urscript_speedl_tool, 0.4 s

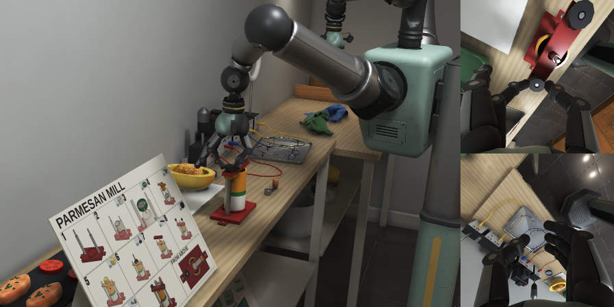R 394 377 2286, -1 100 0, 56 0 -83, 24, tips 0 -22 144, 23 20 146, 0 20 146, -23 19 146. L 25 529 1576, -1 100 -1, 100 1 5, 23, tips 0 21 145, 23 -79 145, 0 -20 147, -23 -89 140. Base. Camera 697, 1 30 95, 100 -5 0

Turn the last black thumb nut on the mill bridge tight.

speedl(in_tool([-0.001, 0.000, 0.000, 0.00, 0.00, 0.00]), a=5) # right
rq_move(207) # right
set_thumb([0.000, 0.000, 0.000]) # right
set_index([0.000, 0.000, 0.000]) # right
set_middle([0.000, 0.000, 0.000]) # right
set_ring([0.000, 0.000, 0.000]) # right
speedl(in_tool([-0.001, -0.001, 0.000, -0.01, -0.01, -1.36]), a=5) # left
rq_move(201) # left
set_thumb([0.000, 0.011, 0.002]) # left
set_index([0.000, 0.000, 0.000]) # left
set_middle([0.000, -0.013, 0.001]) # left
set_ring([0.000, 0.000, 0.000]) # left
set_base([0.000, 0.000, 0.000])
